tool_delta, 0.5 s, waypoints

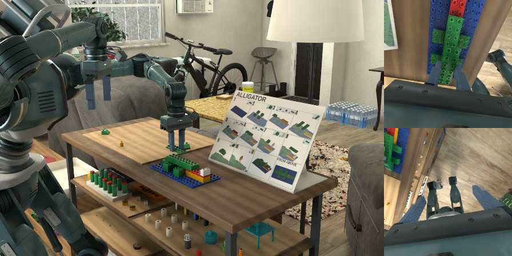R -274 263 1242, 0 100 0, -18 0 -98, 110. L -62 497 1508, -1 100 0, -80 0 -60, 31. Base. Camera 590, 0 27 96, 100 1 0

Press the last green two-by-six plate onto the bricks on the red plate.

R500500500500500500500 L609495505500501497469 B500500500
